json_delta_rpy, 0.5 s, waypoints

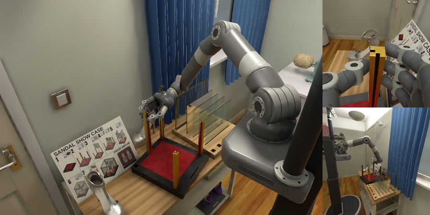R 632 32 1055, 12 94 -32, 99 -13 0, 16, tips 0 -20 176, 30 19 178, 0 19 178, -30 19 178. Base. Camera -90 733 1814, 54 -61 -57, -77 -64 -4

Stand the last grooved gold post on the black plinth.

{"arm": {"position": {"x": 34.3, "y": 88.9, "z": -37.9}, "rotation": {"roll": -0.4, "pitch": -0.5, "yaw": 10.7}, "grip": 0.01, "thumb": {"thumb_x": 0.0, "thumb_y": 22.1, "thumb_z": -10.1}, "index": {"index_x": 0.0, "index_y": -10.5, "index_z": -3.5}, "middle": {"middle_x": 0.0, "middle_y": -12.9, "middle_z": -4.2}, "ring": {"ring_x": 0.0, "ring_y": -12.4, "ring_z": -4.5}}, "base": {"forward": 0.1, "left": 0.0, "turn_left": 0.0}}
